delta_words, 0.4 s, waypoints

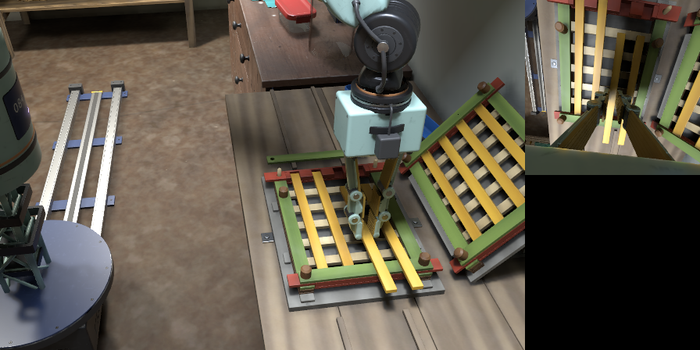R 178 652 674, 1 100 -9, 99 0 14, 17. Camera 706, 0 63 78, 100 1 0

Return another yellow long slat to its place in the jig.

R left 1 up 9 away 10 tipaway 1 close 17
